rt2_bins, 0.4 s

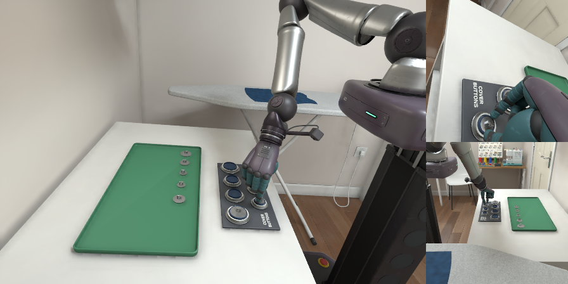R 345 64 42, 0 0 -100, 46 89 0, 10, tips 15 28 124, 16 60 127, 6 44 66, -10 41 58, -22 41 53. Camera 492 576 433, -2 -90 -44, -100 -2 8

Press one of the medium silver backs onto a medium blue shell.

0 158 128 148 128 128 143 227 128 134 128 128 123 128 128 127 132 128 128 131 128 128 131
